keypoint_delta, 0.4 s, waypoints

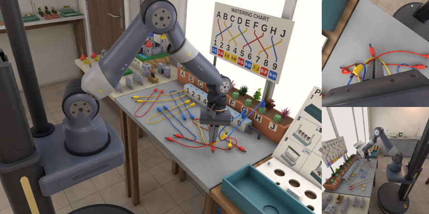R 208 667 836, -2 98 -20, -99 0 10, 3. Base. Camera 1532, 1 53 85, 100 -1 0

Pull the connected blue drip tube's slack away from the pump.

R484527480515500495471500508 B500500500
